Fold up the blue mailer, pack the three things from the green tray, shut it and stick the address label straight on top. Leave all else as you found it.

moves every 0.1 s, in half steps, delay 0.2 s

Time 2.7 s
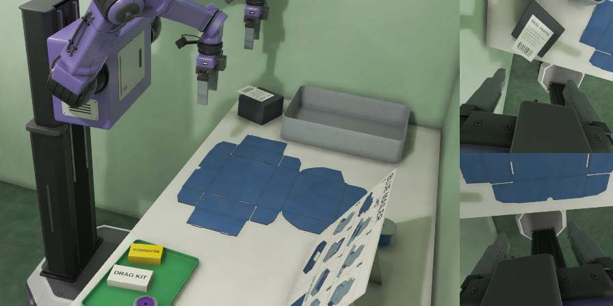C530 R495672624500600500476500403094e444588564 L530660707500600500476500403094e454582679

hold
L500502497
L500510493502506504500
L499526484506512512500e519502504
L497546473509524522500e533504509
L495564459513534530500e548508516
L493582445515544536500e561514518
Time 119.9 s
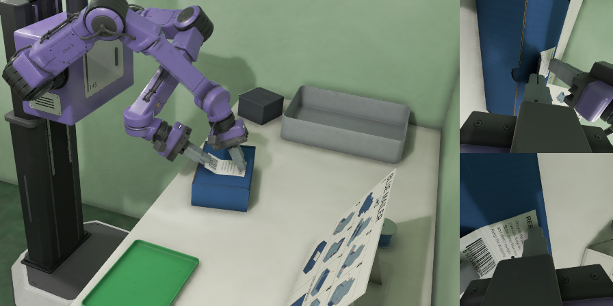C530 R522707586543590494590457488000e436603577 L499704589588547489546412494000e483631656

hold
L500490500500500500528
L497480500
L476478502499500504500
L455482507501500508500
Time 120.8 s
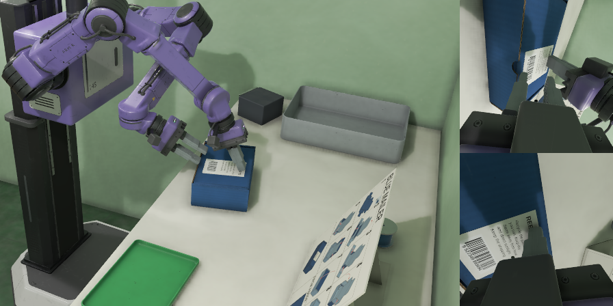C530 R522707586543590494589457488000e436603577 L492700590585551489550414493028e483627657

L515468611505498536500
L524466622504498538500
L527466625504498538500
L527466625503500540500
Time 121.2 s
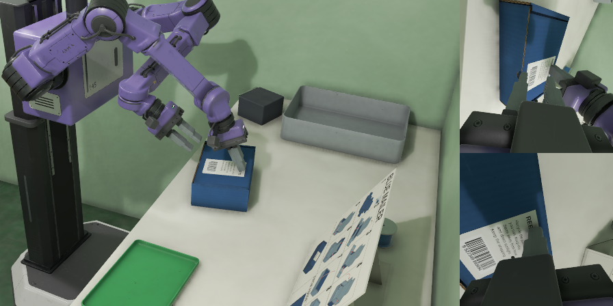C530 R522707586543590494589457488000e436603577 L490696603576564490564423491028e492623674

L527466625505500541500
L525468621504500538500e515516675
L519476586504500528500e504516625
L511488548
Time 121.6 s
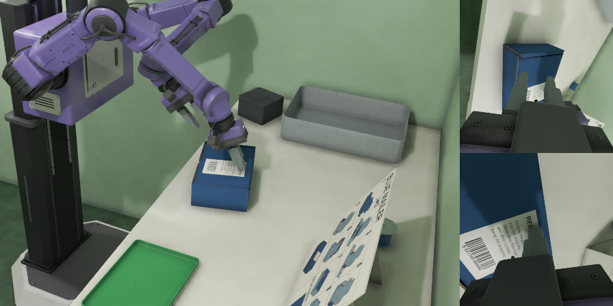C530 R522707586543590494590457489000e436603577 L494690623560579491579439490028e499623703

hold
hold
hold
hold
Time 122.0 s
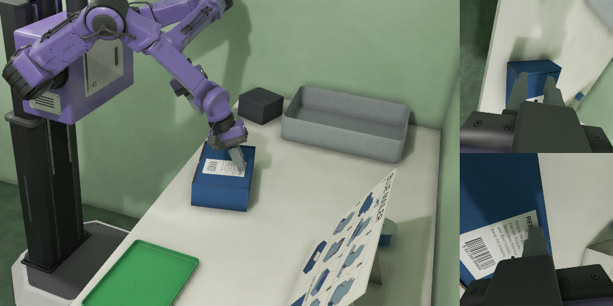C530 R522707586543590494590457489000e436602577 L496688632553585492584447489028e499625712

hold
hold
L506502499
L507502498
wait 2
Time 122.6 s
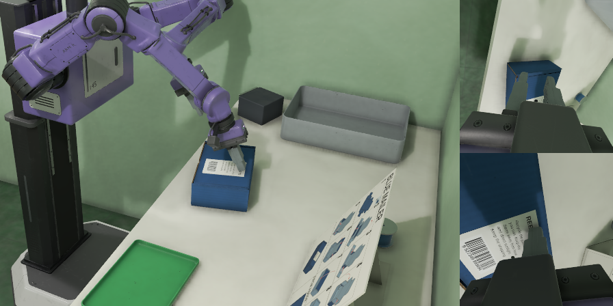C530 R522707586543590494590457489000e436602577 L496688632553585493584447489028e499625712

hold
R494492501
R483478503
R460480503
R444490506
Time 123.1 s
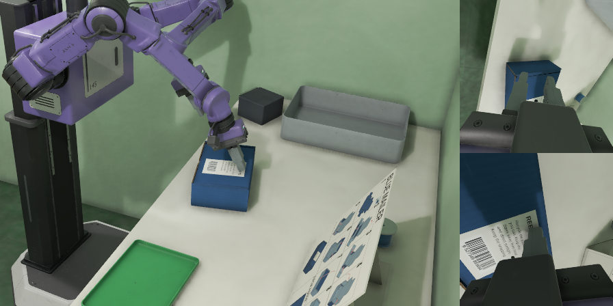C530 R521707586542590494590457489000e436602577 L497688632552585493584447489028e499625712

R446508505
R468520503
R487524500
hold
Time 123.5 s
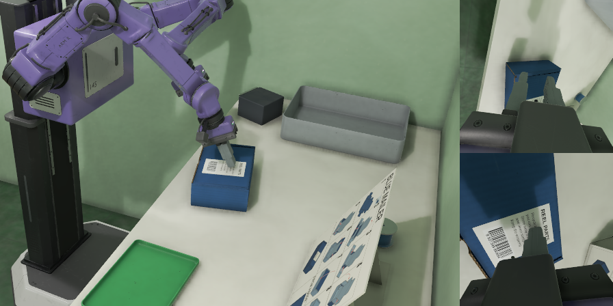C530 R513706587542590495590457488000e431597580 L496688632552585493584447489028e499625712

R492494501
R480478503
R456480505
R441492506
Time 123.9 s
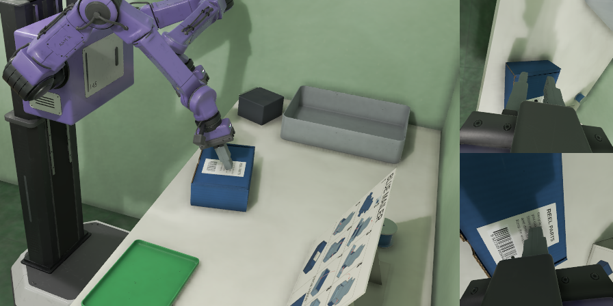C530 R512706587542590494590457488000e431596581 L497688632552585493584447489028e499625712

R445510507
R465520504
R486524502
hold
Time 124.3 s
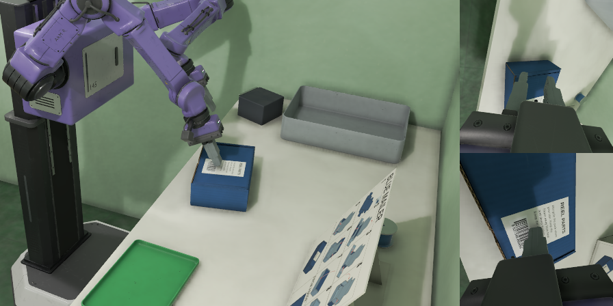C530 R504706588542590495590457488000e427592584 L497688632552585493584447489028e499625712

R500498500
R498476499
R498448499e466482462
R497428500
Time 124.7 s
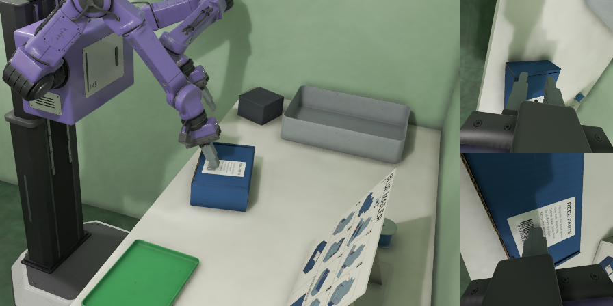C530 R503707588542591494590457488000e427592585 L497688632552585493584447489028e499625712

R497438500
R497464500
hold
R500498500
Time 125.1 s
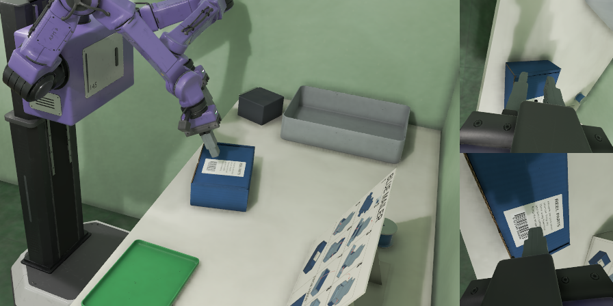C530 R503697588542590495590457488000e421589580 L497688632552585493584447489028e499625712

hold
hold
hold
R489486464504508505540 L500500500500498500534
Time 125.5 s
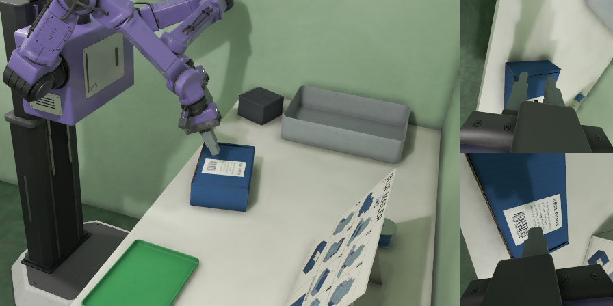C530 R503697588542591495590458488000e420589579 L497688632552585493584447489028e499625712

R478474429508518509540
R469462397510526513540
R465460387512528514531
R465458387512528514500
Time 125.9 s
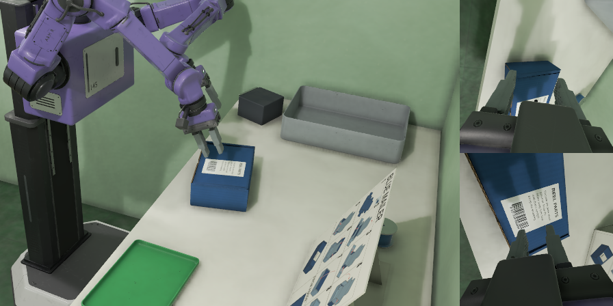C530 R500693580538592495590461480040e416588571 L497688632552585493584447490062e499625711

R465458389512530514500 L499500502
R466458388512530514500
R467460393512528514500
R474472421509520512500
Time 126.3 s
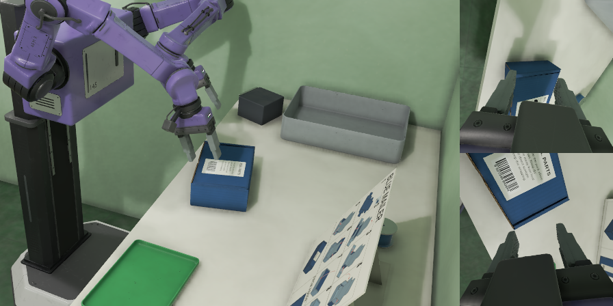C530 R495687564532595495588469465062e409589561 L497688632552585493584447490062e499625711

hold
hold
hold
R500500500
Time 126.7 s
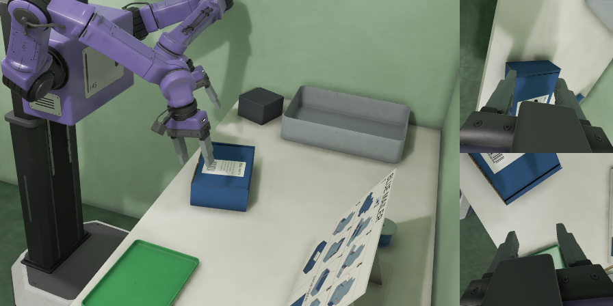C530 R491683552526597497586476455062e403590553 L497688632552585493584447490062e499625711

hold
hold
hold
L497500500
